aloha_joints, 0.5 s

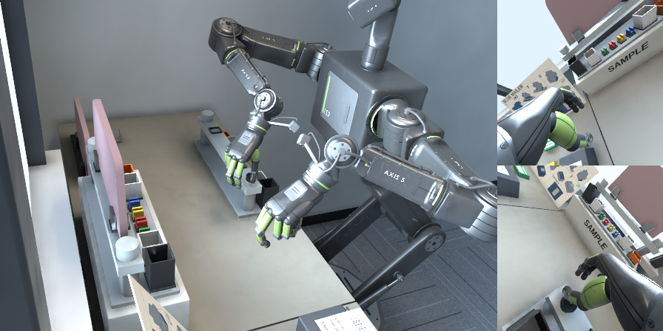R joints 102 24 -111 130 47 -63 89, 363 19 128, 1 1 -100, 84 54 1, 32, tips 35 28 122, 24 75 125, 6 75 125, -10 40 66, -22 39 60. L joints 79 87 -66 128 69 -76 50, 411 364 223, 0 1 -100, -99 -13 0, 51, tips 15 -14 124, 24 -80 125, 6 -80 125, -10 -41 66, -21 -39 60. Torso joints 357. Base. Camera 794 1054 879, -33 -78 -53, -94 33 10
[1.378, 1.512, -1.160, 2.229, 1.202, -1.328, 0.866, 0.53, 0.015, -0.014, 0.124, 0.024, -0.080, 0.125, 0.006, -0.080, 0.125, -0.010, -0.041, 0.066, -0.021, -0.039, 0.060, 1.781, 0.415, -1.940, 2.273, 0.828, -1.103, 1.549, 0.33, 0.035, 0.028, 0.122, 0.024, 0.075, 0.125, 0.006, 0.075, 0.125, -0.010, 0.040, 0.066, -0.022, 0.039, 0.060, 0.357, 0.000, 0.000, 0.000]

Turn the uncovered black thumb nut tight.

[1.379, 1.514, -1.159, 2.230, 1.204, -1.327, 0.865, 0.53, 0.015, -0.013, 0.124, 0.024, -0.080, 0.125, 0.006, -0.080, 0.125, -0.010, -0.041, 0.065, -0.021, -0.039, 0.059, 1.785, 0.409, -1.949, 2.393, 0.787, -1.185, 1.638, 0.47, 0.003, 0.013, 0.123, 0.024, 0.075, 0.125, 0.006, 0.075, 0.125, -0.010, 0.040, 0.066, -0.021, 0.039, 0.060, 0.357, 0.001, -0.001, -0.002]
